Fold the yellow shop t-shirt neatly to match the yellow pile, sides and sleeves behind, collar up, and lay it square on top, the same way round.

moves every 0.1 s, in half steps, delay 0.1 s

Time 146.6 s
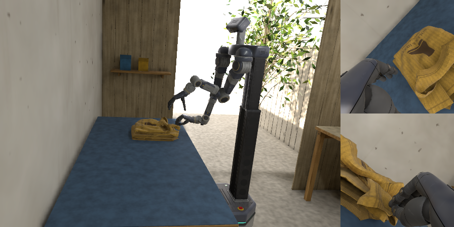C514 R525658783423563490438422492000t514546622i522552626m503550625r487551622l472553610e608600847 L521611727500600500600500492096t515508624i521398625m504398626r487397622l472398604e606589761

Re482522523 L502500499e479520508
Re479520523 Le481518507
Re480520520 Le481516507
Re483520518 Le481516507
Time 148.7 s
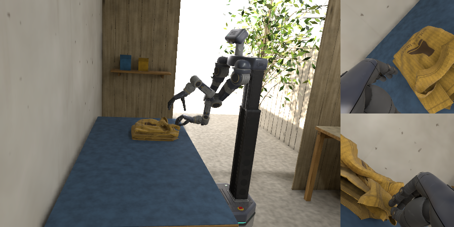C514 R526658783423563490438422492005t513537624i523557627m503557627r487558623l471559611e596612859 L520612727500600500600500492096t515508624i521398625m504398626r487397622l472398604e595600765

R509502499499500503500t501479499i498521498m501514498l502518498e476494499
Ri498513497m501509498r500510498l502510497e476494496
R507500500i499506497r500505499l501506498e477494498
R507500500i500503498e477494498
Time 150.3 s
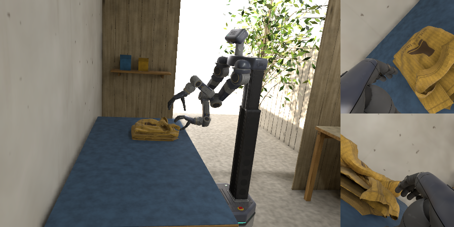C514 R528660784421560490440420492068t515505624i521588625m504588625r488588622l472591609e586610858 L520612727500600500600500492096t515508624i521398625m504398626r487397622l472398604e595600765

R502500499501500502500
R502502499
R502502499499500503500
R499500498
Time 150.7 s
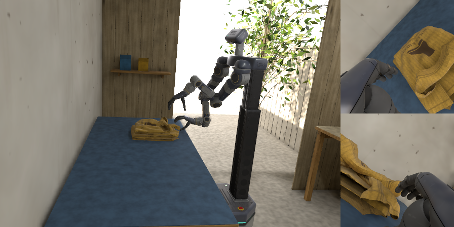C514 R528660784420559490441420492068t515505624i521588625m504588625r488588622l472591609e586610857 L520612727500600500600500492096t515508624i521398625m504398626r487397622l472398604e595600765

R497500499
R496500498
R493500497
R489500497
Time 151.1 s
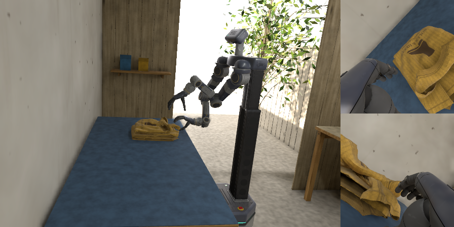C514 R526660784420559490442419493068t515505624i521588625m504588625r488588622l472591609e586610857 L520612727500600500600500492096t515508624i521398625m504398626r487397622l472398604e595600765

R485498498
R483498496
R485500498
R487500499
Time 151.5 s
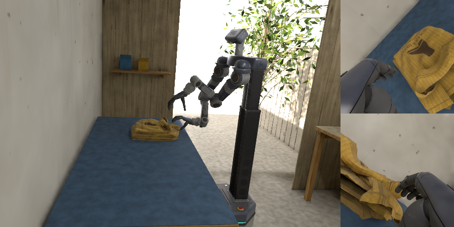C514 R523660783420559490442419493068t515505624i521588625m504588625r488588622l472591609e585611856 L520612727500600500600500492096t515508624i521398625m504398626r487397622l472398604e595600765

R492498498
R496498498
R499498498
hold
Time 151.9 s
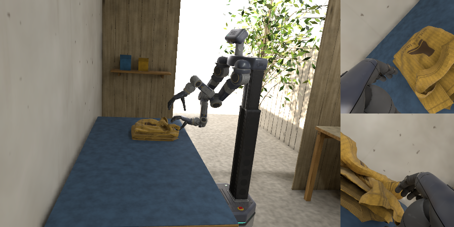C514 R521660783420559490442419492068t515505624i521588625m504588625r488588622l472591609e585611856 L520612727500600500600500492096t515508624i521398625m504398626r487397622l472398604e595600765

hold
Rt500507500i500495500m500495500r500495500l500494501
R502498499
R502496499i500495500m500495500r500495500l500495500
Rt500505500i500495500m500495500r500495500l500497500
R503496501t500505500i500495500m500495500r500495500l500496500
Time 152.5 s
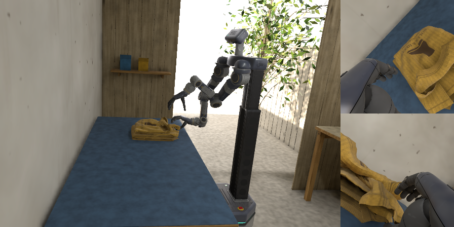C514 R521660783420559490442419493057t515512624i521583625m504584625r488584622l472584610e585610856 L520612727500600500600500492096t515508624i521398625m504398626r487397622l472398604e595600765

Ri500495500m500495500r500495500l500496500
R503496501t499504500i500495500m500495500r500495500l500496500
Rt499503500i500495500m500495500r500495500l500496500
R502496499t500504500i500495500m500495500r500495500l500496500
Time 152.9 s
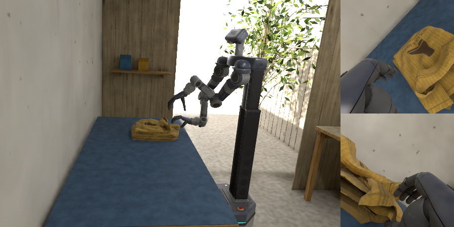C514 R521659783420559490442419493046t515517624i521577625m504577625r488577622l472579609e584610856 L520612727500600500600500492096t515508624i521398625m504398626r487397622l472398604e595600765

R503496498i500495500m500495500r500495500l500496500
Rt500504500i500495500m500495500r500495500l500496500
R502496499i500495500m500495500r500495500l500496500
R502496499t500504500i500495500m500495500r500495500l500496500
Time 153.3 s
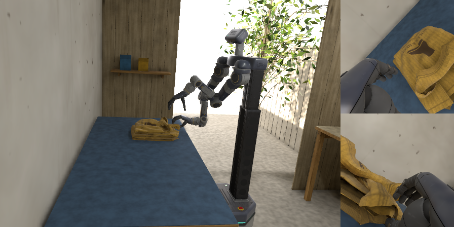C514 R521659783420559490442419493035t515521624i521571625m504571625r488571622l472574609e584610856 L520612727500600500600500492096t515508624i521398625m504398626r487397622l472398604e595600765

Rt500504500i500495500m500495500r500495500l500495500
R504496500t500504500i500495500m500495500r500495500l500495500
Rt500504500i500495500m500495500r500495500l500495500
Rt500504500i500495500m500495500r500495500l500494500
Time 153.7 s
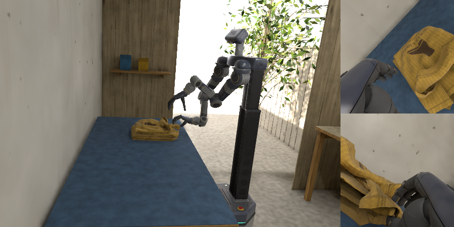C514 R521658783420559490442419493024t515525624i521564625m504564625r488564622l472568610e584610857 L520612727500600500600500492096t515508624i521398625m504398626r487397622l472398604e595600765

Rt500504500i500495500m500495500r500495500l500494500
Rt500504500i500495500m500495500r500495500l500494500
Rt500504500i500495500m500495500r500495500l501494500
Rt500504500i500494500m500495500r500495500l501494500
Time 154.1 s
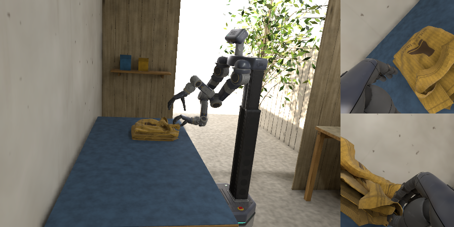C514 R521658783420559490442419493014t515530624i521558626m504558625r488558622l472561610e584610857 L520612727500600500600500492096t515508624i521398625m504398626r487397622l472398604e595600765

Rt500505500i500494500m500495500r500495500l500494500
Rt500505500i500494499m500495500r500495500l500494500
Rt500505500i500493499m500495500r500495500l500494500
Rt500506500m500494500r500495500
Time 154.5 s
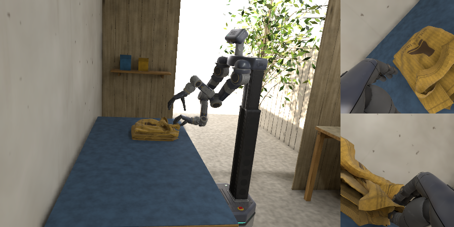C514 R521658783420559490442419493003t515534624i521552626m504552626r488552622l472553610e584610857 L520612727500600500600500492096t515508624i521398625m504398626r487397622l472398604e595600765

Rt500507500
Rt500504499i500497499m500498499
Rt501518494i499490496m501494497
Rt503531487i498483493m501491495
Rt505539480i497478489m501488493
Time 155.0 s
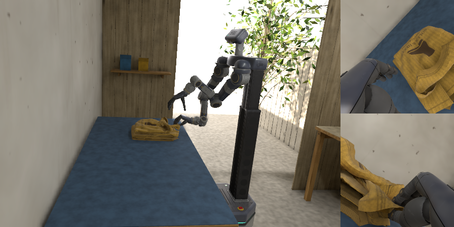C514 R521658783420559490442419493000t515535625i521549625m504548626r488547622l472549610e584610857 L520612727500600500600500492096t515508624i521398625m504398626r487397622l472398604e595600765

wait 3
Ri497478489
hold
hold
R501498497
R499498498
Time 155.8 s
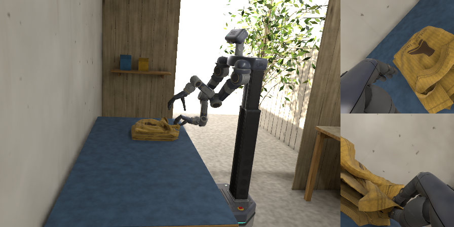C514 R521658783420559490442419493000t516537625i522550626m506548626r488547622l472549610e584610857 L520612727500600500600500492096t515508624i521398625m504398626r487397622l472398604e595600765

R496498500
R493498500
R492498498
R489498497
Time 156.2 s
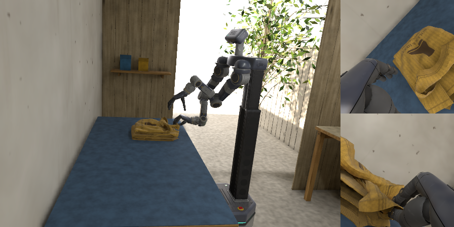C514 R520658783420559490442419492000t516537625i522550626m506548626r488547622l472549610e584610857 L520612727500600500600500492096t515508624i521398625m504398626r487397622l472398604e595600765

R487498499
R487498499
R487498499
R489498497
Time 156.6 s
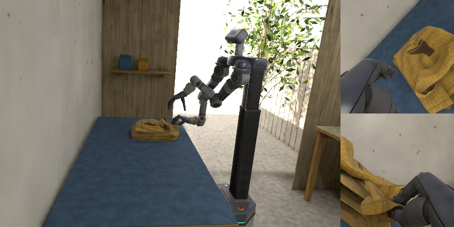C514 R517658783420559490442419493000t516537625i522550626m506548626r488547622l472549610e583610856 L520612727500600500600500492096t515508624i521398625m504398626r487397622l472398604e595600765

R489498497
R487498499
R489498497
R492498498
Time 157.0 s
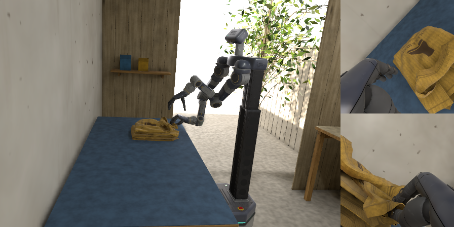C514 R514658782420559490442419492000t516537625i522550626m506548626r488547622l472549610e583610856 L520612727500600500600500492096t515508624i521398625m504398626r487397622l472398604e595600765

R494498499
R496498500
hold
hold
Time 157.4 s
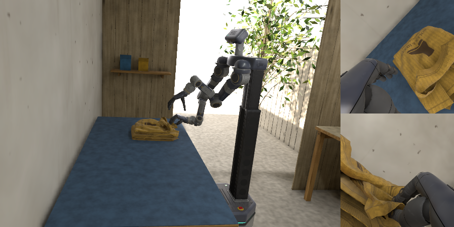C514 R512658782420559490442419493000t516537625i522550626m506548626r488547622l472549610e582610855 L520612727500600500600500492096t515508624i521398625m504398626r487397622l472398604e595600765

hold
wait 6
Re512506497
Re527512497
Re531514497
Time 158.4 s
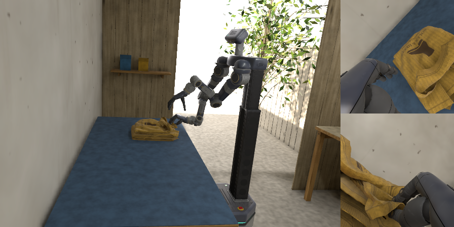C514 R512658782420559490442419493000t516537625i522550626m506548626r488547622l472549610e583610855 L520612727500600500600500492096t515508624i521398625m504398626r487397622l472398604e595600765

R502498499t503534483i497481491m499490494r499502500l500501500e524512497
R502496499t501518492i499495497m498501497r499507500l498507500
R502496499t499498498i499510500m498512499r499520502l498518501
R502496499t499490500i499515500m497515500r500513500l501514500
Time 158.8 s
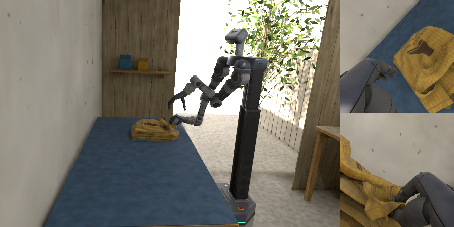C514 R512657782420559490442419493000t516538624i522552626m507551625r487552622l471553610e588612856 L520612727500600500600500492096t515508624i521398625m504398626r487397622l472398604e595600765

R503496498t499487501i499516500m498515500r501507499l501509499
R503494498501502502500t500491501i500510500m498508500r501505499l502505499
Rt500497500i500503500m499503500
R502496499i500499500
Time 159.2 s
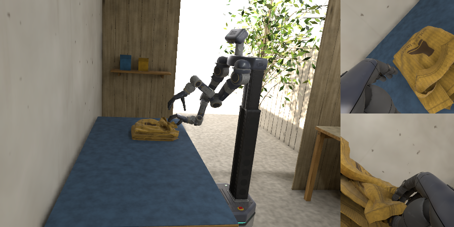C514 R512657782419558491442419493026t515527624i521568625m504567625r488565622l472567609e588612855 L520612727500600500600500492096t515508624i521398625m504398626r487397622l472398604e595600765

R504496500t500501500l500501500
R510498501
R515500502
R521500503
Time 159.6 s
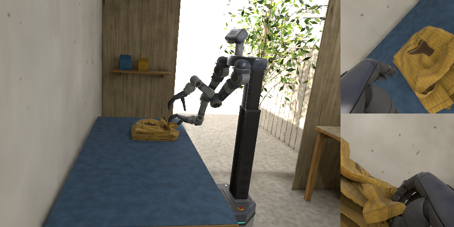C514 R513656782419558491442419493024t515527624i521566626m504567625r488567622l473569609e589612856 L520612727500600500600500492096t515508624i521398625m504398626r487397622l472398604e595600765

R528500503
R534498505
R536498505
R538496504501500497500
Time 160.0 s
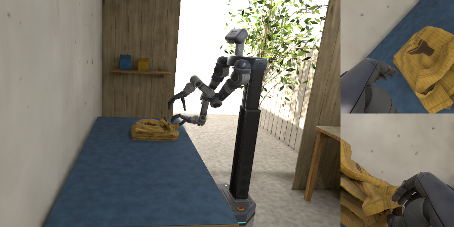C514 R519656783419558491442419493024t515528624i521566626m504567625r488567622l473569609e589611857 L520612727500600500600500492096t515508624i521398625m504398626r487397622l472398604e595600765

R535494504500500496500
R531492504501500494500e474484512
R524486504502500492500e434468504
R516478499501500490500e433466502 L502500499
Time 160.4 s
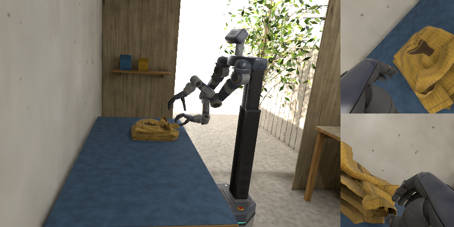C514 R527655785422561491439421492024t515528624i521566626m504567625r488567622l473569609e587609860 L521612727500600500600500492096t515508624i521398625m504398626r487397622l472398604e595600765

R511470498503500489500e460474508
R507468500503500489500e472476513
R508472502501500490500e477478512
R506478501502500492500
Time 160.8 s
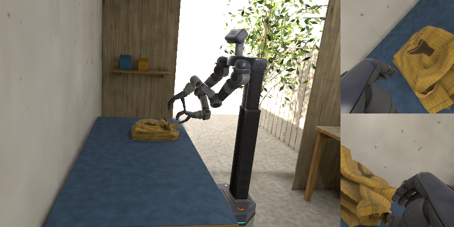C514 R529649785427568491433427491024t515528624i521566626m504567625r488567622l473569609e576602862 L520612727500600500600500492096t515508624i521398625m504398626r487397622l472398604e595600765

R502486499501500494500
hold
R502498499
hold
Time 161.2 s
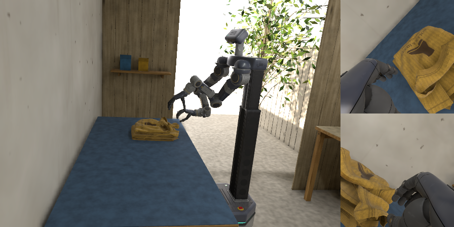C514 R529647785430571492430429491024t515528624i521566626m504567625r488567622l473569609e575600864 L520612727500600500600500492096t515508624i521398625m504398626r487397622l472398604e595600765

hold
R500494500501500497500t500491500i500508500m500508500r500508500l500508500 L503500501
R497486499500498493500t500483500i500517500m500515500r500514500l500517500 L502502499
R494480499501498487500t500477500i500523500m500517501r500521500l499521499 L502504499501500497500
R493474500502496485500t500475500i500525500m500520501r500525500l500521495 L500506500
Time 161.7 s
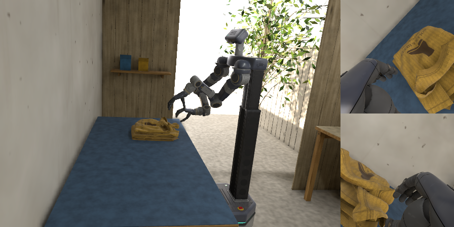C514 R528645785433573491427432490048t515516625i521579626m504578626r488578622l472582610e574599865 L520612727500600500600500492096t515508624i521398625m504398626r487397622l472398604e595600765

R490468499503494482500t501482500i500516500m500521500r500520500l500515495 L498508501501500497500
R487466499503494479500t500488499m500516499r500513499 L498510501
R486466500504494476500i500504499r500505499l499506497 L498510501501500497500
R486468500504494476500 L498510501
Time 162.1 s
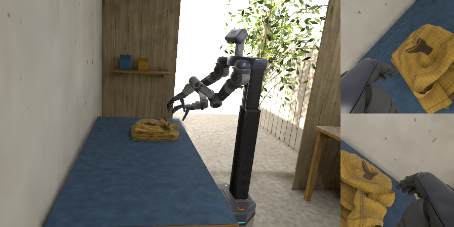C514 R526639785445583491418444486092t515493624i521599626m504601626r488602622l472599605e572593869 L520614728502600500600498492096t515508624i521398625m504398626r487397622l472398604e595600765

R485470498505494478500t500499500 L500510500499500498500
R482472497505494478500i500501500 L500510500498500497500
R480474498505494478500 L498510501
R480476498507494477500l500502499 L498510501501500497500
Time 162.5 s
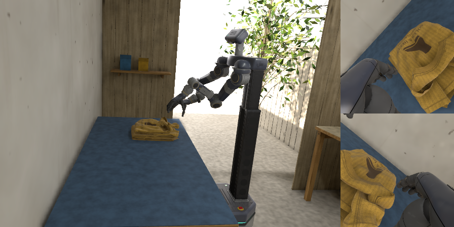C514 R522633785462592492410461480096t515491624i521602625m504602625r488603622l472600605e569586873 L519617728505600499600495492096t515508624i521398625m504398626r487397622l472398604e595601765

R479478497507494477500e464450499 L498510501
R476480496505494478500 L497510499501500497500
R475482497507494477500 L498510501
R475482497507494477500 L498510501501500497500
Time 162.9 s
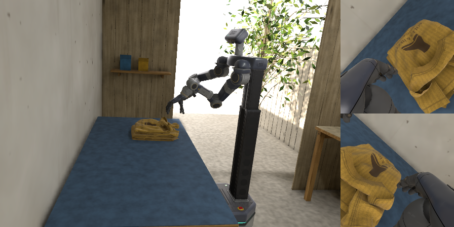C514 R517629785479598495406478474096t515491624i521602625m504602625r488603622l472601604e562576873 L518619729507600500599493492096t515508624i521398625m504398626r487397622l472398604e595601764

R477486498506494480500 L500510500
R482488497504496483500 L500506500499500498500
R486490497501498487500 L501504502
R492494498502498492500 L500502500
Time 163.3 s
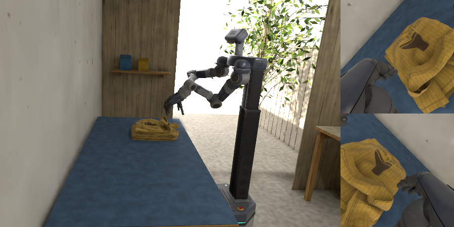C514 R512626785494600498405493470096t515491624i521602625m504602625r488603622l472601604e556566871 L517621729509600499599491492096t515508624i521398625m504398626r487397622l472398604e595601764

R497498499502498496500 L502502499
R501498497
Re496494498
hold
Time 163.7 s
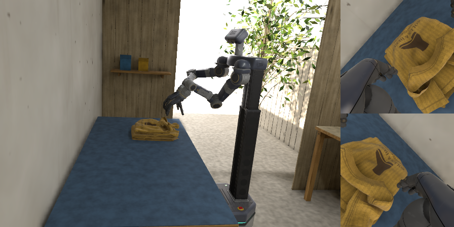C514 R512625784497600499405496468096t515491624i521602625m504602625r488603622l472601604e555564870 L517622729509600499599491492096t515508624i521398625m504398626r487397622l472398604e595601764

hold
hold
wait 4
R498500497501500497500 L499500498501500497500
R491500496501500494500 L494504499
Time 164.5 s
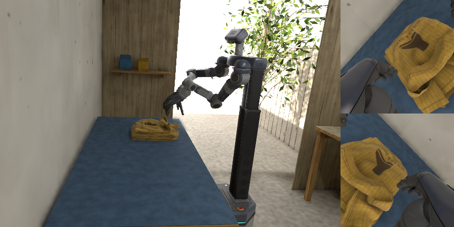C514 R511625784497600499405496469096t515491624i521602625m504602625r488603622l472601604e555563870 L517622729509600499599491492096t515508624i521398625m504398626r487397622l472398604e595601764

R481502496502500492500 L489508497502500496500
R475504494501498490500 L485510498503500493500
R471506495501498487500 L483512499502500492500
R467510497503500486500e481488477 L480516498503500489500
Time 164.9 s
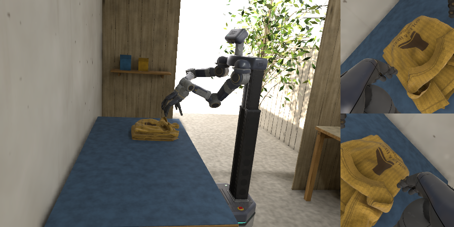C514 R508626784503600500405503468096t515491624i521602625m504602625r488603622l472601604e552562868 L515623729513599501599487492096t515508624i521398625m504398626r487397622l472398604e592600763

R469510496503500486500e481488477 L482520497504500491500
R472512494501498487500e483494477 L483520496502500492500
R475514494501498487500e486502478 L485522498502500492500
R478516495501500487500 L487522499502500492500
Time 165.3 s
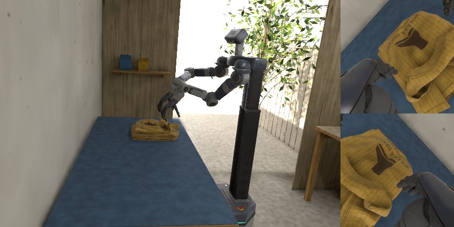C514 R501629783514599502407514467096t515491624i521602625m504602625r488603622l472601604e549560863 L510628729521598502598480491096t515508624i521398625m504398626r487397622l472398604e586597762

R481520496501500487500 L487524499501500494500
R482522497503500489500 L489526497501500494500
R483526496503500489500 L489530497500500493500e483492492
R486528497501500490500 L491530496500500493500
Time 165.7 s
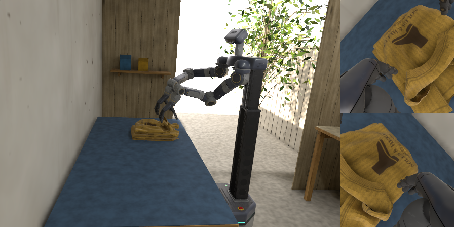C514 R496634782524597503409524467096t515491624i521602625m504602625r488603622l472601604e546562858 L507634729526596504596474491096t515508624i521398625m504398626r487397622l472398604e583596759

R489530497500500493500 L493530497501500494500
R492532498501500494500 L496532498
R498534501 L500534500
R504534500 L504532500500500500500
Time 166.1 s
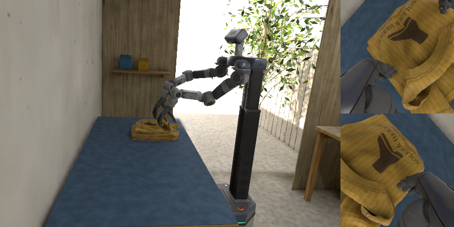C514 R493641782531595504410530467096t515491624i521602625m504602625r488603622l472601604e544566853 L505641729531595504595470491096t515508624i521398625m504398626r487397622l472398604e581596758

R510526501e502510496 L509522499
R514516500e503504501 L514512500
R524506501e505504508 L523504502
R533500503e507502515 L528500503
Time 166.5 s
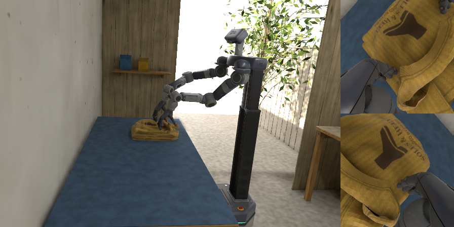C514 R494647782531595504410530467096t515491624i521602625m504602625r488603622l472601604e545569852 L506646729531595504595469491096t515508624i521398625m504398626r487397622l472398604e583598757

R538496504e506496517 L533498503
R538496504 L533496503
R537496503 L530496502
R533494503 L524496501
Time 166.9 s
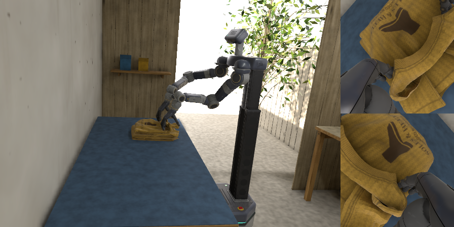C514 R502647783530595504410530467096t515491624i521602625m504602625r488603622l472601604e547568857 L513646730531595504595470491096t515508624i521398625m504398626r487397622l472398604e588601759

R530492502 L522496501
R525492503 L519496500
R520494502 L513496501
R514496500 L510498501
